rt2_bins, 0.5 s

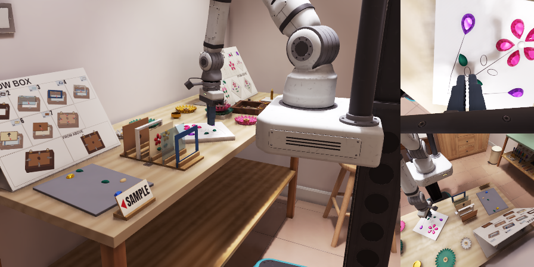R 417 -154 821, 0 0 -100, 73 -68 0, 4. Base. Camera -43 1089 1200, 36 -88 -31, -93 -37 0

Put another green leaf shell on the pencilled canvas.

0 133 136 128 129 128 115 218 128 128 128
